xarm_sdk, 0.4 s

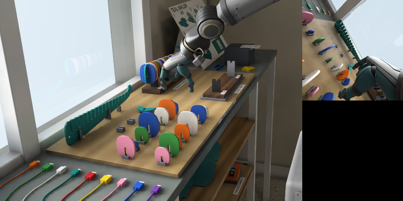R 492 -5 124, 0 -25 -97, 100 0 0, 45, tips 13 0 104, 12 78 105, 5 37 62. Base. Camera 98 945 457, 42 -84 -34, -90 -43 -6
arm.set_servo_cartesian([491.5, -5.2, 124.1, 180.0, 14.7, 90.2])
arm.set_gripper_position(477)
arm.move_thumb(12.5, -0.4, 104.2)
arm.move_index(12.4, 77.9, 105.2)
arm.move_middle(4.8, 37.1, 62.4)
base.move(0.0, 0.0, 0.0)

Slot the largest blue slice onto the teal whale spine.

arm.set_servo_cartesian([492.5, -3.2, 123.4, 180.1, 14.9, 90.2])
arm.set_gripper_position(471)
arm.move_thumb(12.5, -0.2, 104.3)
arm.move_index(12.4, 78.1, 105.2)
arm.move_middle(4.8, 37.0, 63.1)
base.move(38.6, 82.7, -0.1)
